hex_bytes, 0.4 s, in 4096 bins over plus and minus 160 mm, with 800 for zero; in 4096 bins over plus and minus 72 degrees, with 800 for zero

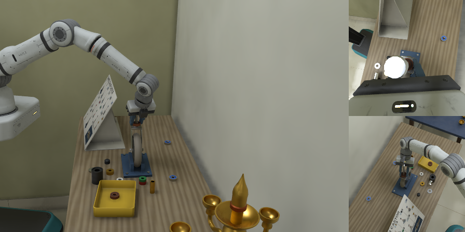R -129 562 1378, -22 87 45, 90 0 45, 33. Camera 767, 2 36 93, 100 -6 0

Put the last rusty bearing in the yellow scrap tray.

8B77F76C9800800800FD5
